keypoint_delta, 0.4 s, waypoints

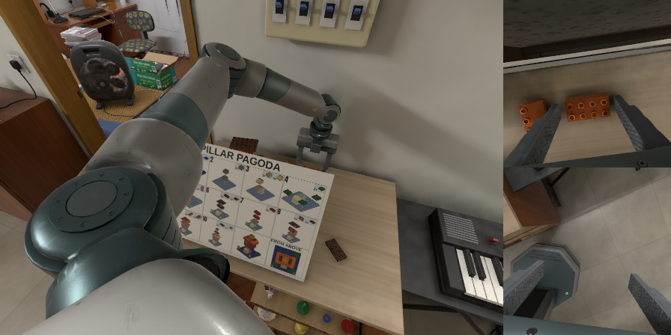R 477 361 -85, 0 100 0, 61 0 -79, 128. L 217 644 629, 0 100 0, 94 0 -35, 81. Base. Head 52 45. Camera 1465, 0 71 71, 100 0 0

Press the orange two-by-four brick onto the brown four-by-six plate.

R500500500 L501501500467500512531500489 B500500500 E500500
